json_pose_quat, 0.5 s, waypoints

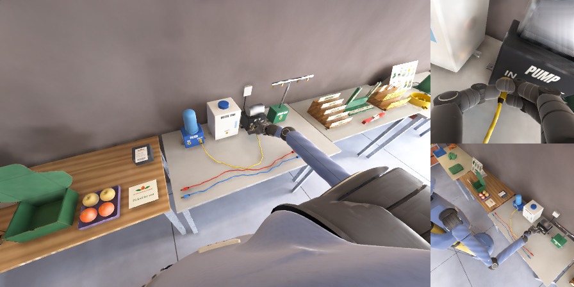R 810 -666 58, 79 -4 -61, 14 -96 25, 0, tips 0 -14 160, 15 -1 156, -15 17 161. Base. Head -24 49. Camera 123 -40 890, 60 -26 -76, -41 -91 0
{"arm": {"position": [0.810, -0.666, 0.058], "rotation": [0.083, 0.889, 0.121, 0.435], "gripper": 0.000, "thumb": [0.000, -0.014, 0.160], "index": [0.015, -0.001, 0.156], "middle": [-0.015, 0.017, 0.161]}, "base": [0.000, 0.000, 0.000], "head": [-0.418, 0.856]}

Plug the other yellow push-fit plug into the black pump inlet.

{"arm": {"position": [0.815, -0.668, 0.058], "rotation": [0.083, 0.888, 0.121, 0.436], "gripper": 0.001, "thumb": [0.000, 0.004, 0.148], "index": [0.015, -0.005, 0.153], "middle": [-0.015, -0.003, 0.151]}}
